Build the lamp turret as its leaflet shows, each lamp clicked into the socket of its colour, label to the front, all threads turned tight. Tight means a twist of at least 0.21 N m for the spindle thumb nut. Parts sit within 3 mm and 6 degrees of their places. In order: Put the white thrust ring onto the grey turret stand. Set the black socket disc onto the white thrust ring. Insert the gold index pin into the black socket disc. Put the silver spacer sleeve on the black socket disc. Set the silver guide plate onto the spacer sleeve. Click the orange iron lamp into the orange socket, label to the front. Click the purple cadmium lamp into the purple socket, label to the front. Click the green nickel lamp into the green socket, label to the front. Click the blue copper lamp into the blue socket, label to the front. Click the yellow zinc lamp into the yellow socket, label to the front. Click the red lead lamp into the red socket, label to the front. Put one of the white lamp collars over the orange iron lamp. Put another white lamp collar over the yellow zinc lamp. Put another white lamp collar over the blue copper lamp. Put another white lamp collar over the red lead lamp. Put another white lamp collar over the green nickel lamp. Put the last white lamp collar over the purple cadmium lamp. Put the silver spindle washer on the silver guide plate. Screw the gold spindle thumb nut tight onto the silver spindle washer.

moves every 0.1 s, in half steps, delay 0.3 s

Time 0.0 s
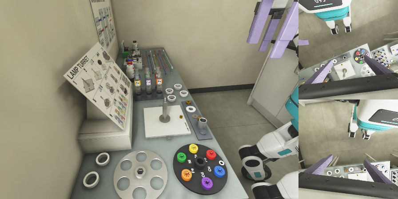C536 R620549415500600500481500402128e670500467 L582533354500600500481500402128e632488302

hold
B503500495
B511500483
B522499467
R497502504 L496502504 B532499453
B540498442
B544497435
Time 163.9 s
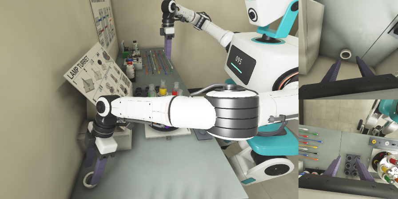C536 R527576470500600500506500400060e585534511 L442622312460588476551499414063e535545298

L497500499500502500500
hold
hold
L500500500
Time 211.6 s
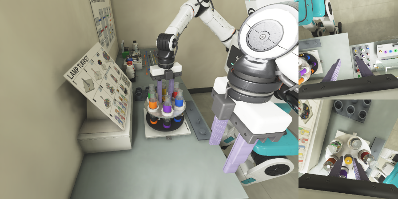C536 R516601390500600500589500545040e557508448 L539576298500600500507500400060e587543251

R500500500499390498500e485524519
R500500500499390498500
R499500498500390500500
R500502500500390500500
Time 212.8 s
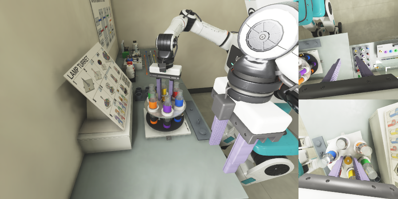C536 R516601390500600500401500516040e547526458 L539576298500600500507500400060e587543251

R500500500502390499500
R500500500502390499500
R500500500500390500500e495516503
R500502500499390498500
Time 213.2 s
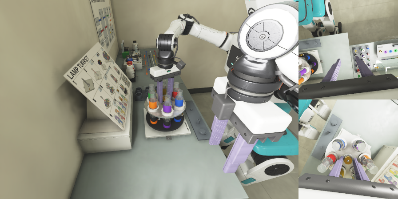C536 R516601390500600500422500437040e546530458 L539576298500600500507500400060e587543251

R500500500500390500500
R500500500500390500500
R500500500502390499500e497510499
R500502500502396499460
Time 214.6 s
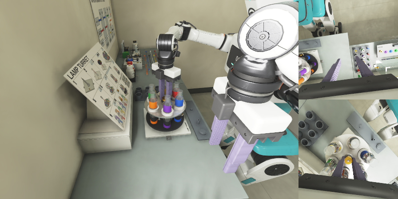C536 R516601390500600500565500424029e544537459 L539576298500600500507500400060e587543251

R500500500500602500500
R500500500501604502500
R500500500501604502500
R502500499500602500500
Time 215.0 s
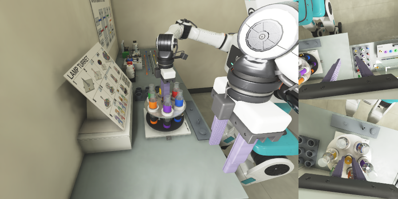C536 R516601390500600500499500400029e545534459 L539576298500600500507500400060e587543251

R501500497500602500500
R501500497500604500500e506478495
R499500498500604500500
R499500498500602500500
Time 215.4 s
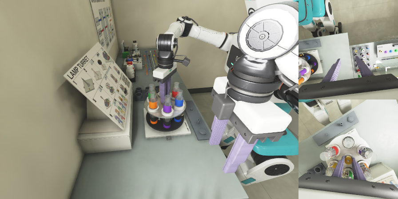C536 R516601390500600500429500430029e546531459 L539576298500600500507500400060e587543251

R499500498500596500511
R499500498500566500500
R499500498500532500500
hold
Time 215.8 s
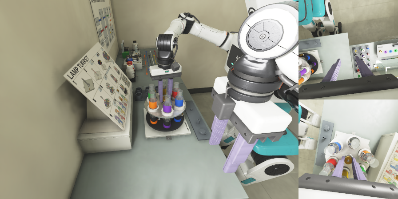C536 R516601390501600500400501499029e547527458 L539576298500600500507500400060e587543251

R500500500501502502500
hold
R500500500500500500500
hold
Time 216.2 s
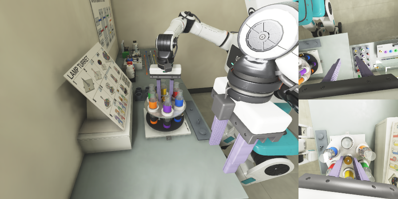C536 R516601390500600500401500514040e547526458 L539576298500600500507500400060e587543251

hold
R500500500500454500500
R500500500500408500500e496514504
R500500500500394500500
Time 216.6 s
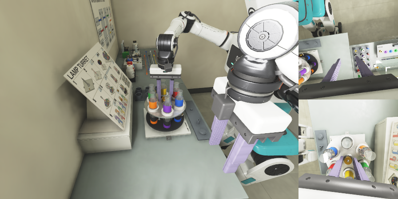C536 R516601390500600500401500514040e547526458 L539576298500600500507500400060e587543251

R500498500500400500460
R500500500501432497500
R498500501502468499500
R500500500500490500500
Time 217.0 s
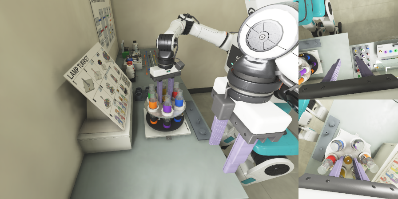C536 R516601390500600500417500445040e546530459 L539576298500600500507500400060e587543251

R499500498
hold
hold
hold
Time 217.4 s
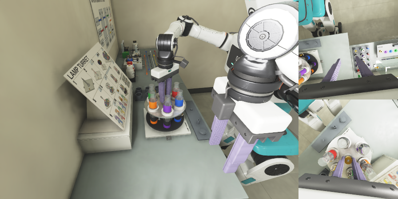C536 R516601390500600501426501433028e546531458 L539576298500600500507500400060e587543251

hold
R499500498498530501500
R499500498498558501500
R499500498500568500500e507482496
R499500498501568502500
R499500498501564502500
R499500498499558503500
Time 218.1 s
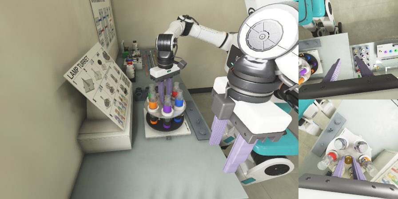C536 R516601390501600500410501456028e546529458 L539576298500600500507500400060e587543251

R499500498499556503500
R499500498501556502500
R499500498501556502500
R499500498499558503500
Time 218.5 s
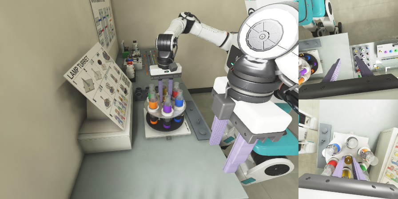C536 R516601390501600500400501502028e547526458 L539576298500600500507500400060e587543251

R499500498499558503500
R499500498500554500500
R497500499500540500500
R497500499501528502500e504488496
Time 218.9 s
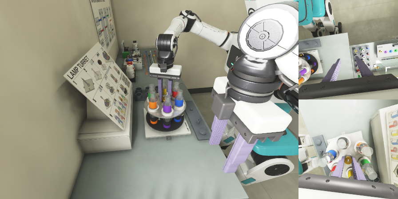C536 R516601390500600500410500543028e548524457 L539576298500600500507500400060e587543251

R497500499501522502500
R497500499501520502500
R497500499501520502500
R497500499501520502500
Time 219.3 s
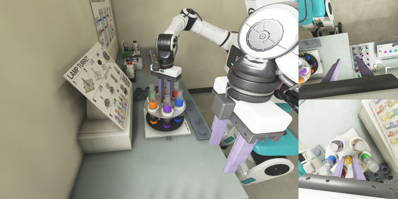C536 R516601390501600500425501566028e549522456 L539576298500600500507500400060e587543251

R500500500500496500500
hold
hold
hold
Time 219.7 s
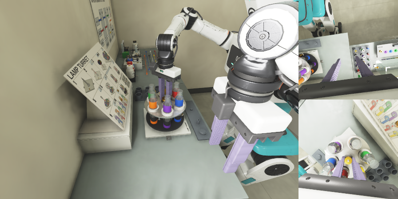C536 R516601390501600500433501575028e549522456 L539576298500600500507500400060e587543251

hold
R500500500500524500500
R500500500500548500500
R500500500500560500500
R500498500500562500500
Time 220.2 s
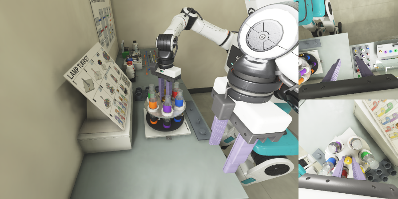C536 R516601390501600500432501573028e549522456 L539576298500600500507500400060e587543251

R500498500500562500500
R500498500500562500500
R500498500501562502500
R500498500501560502500e511478490
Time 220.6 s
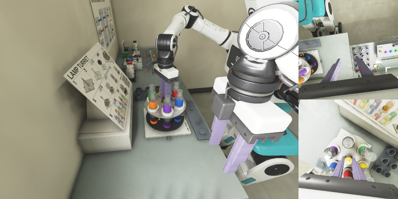C536 R516601390501600500468501595028e550519455 L539576298500600500507500400060e587543251

R500498500500544500500
R498498501500526500500
R498498501500512500500
hold
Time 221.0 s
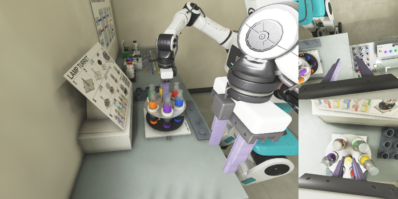C536 R516601390500600500510500599029e552516454 L539576298500600500507500400060e587542251

hold
hold
R498498501500502500511
hold
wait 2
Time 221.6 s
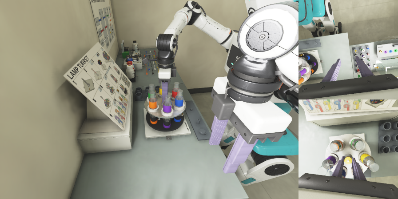C536 R516601390501600499517501599029e552516454 L539576298500600500507500400060e587543251

R502500499
hold
hold
hold
R500480500
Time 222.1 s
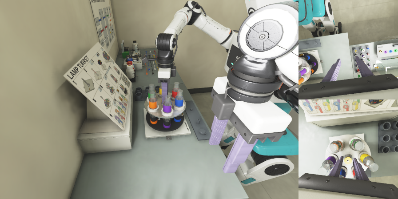C536 R516601390500600499518501598040e552516454 L539576298500600500507500400060e587543251

R500456500
R502428504
R506410508500500500520
R519410524
R534422546
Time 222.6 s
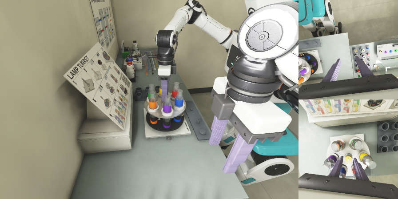C536 R516594390500600499518501598040e554513454 L539576298500600500507500400060e587543251

R547438563
R555454573e552474572
R558468580
R559480582
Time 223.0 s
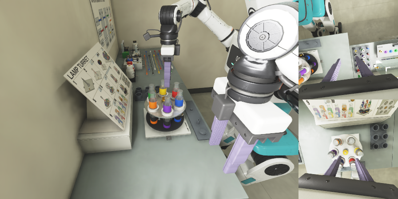C536 R521575397500600499518501598060e562506464 L539576298500600500507500400060e587543251

R562490583
R561496581
R550502569
R538510553
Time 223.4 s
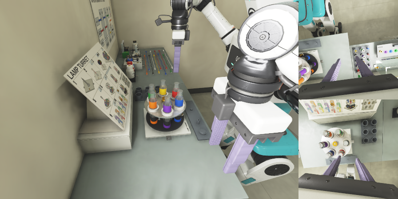C536 R534569415499600499518501598060e575504482 L539576298500600500507500400060e587543251

R523512533
R513510516
R505506506e505496502
R501504502
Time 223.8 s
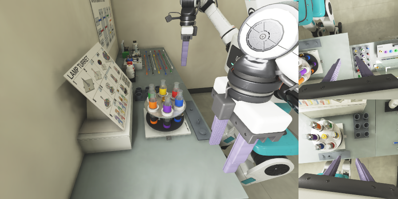C536 R544570428500600499518501598060e583508494 L539576298500600500507500400060e587543251

hold
hold
hold
hold
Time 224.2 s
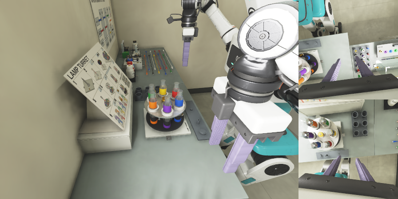C536 R545571430500600499518501598060e584508494 L539576298500600500507500400060e587542251

hold
hold
hold
hold
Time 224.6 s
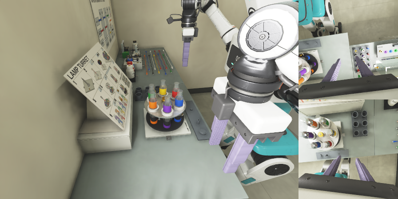C536 R545571430500600499518501598060e584507494 L539576298500600500507500400060e587542251

hold
hold
hold
hold
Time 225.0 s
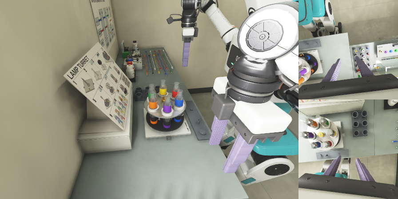C536 R545571430500600499518501598060e584507494 L539576298500600500507500400060e587542251

done
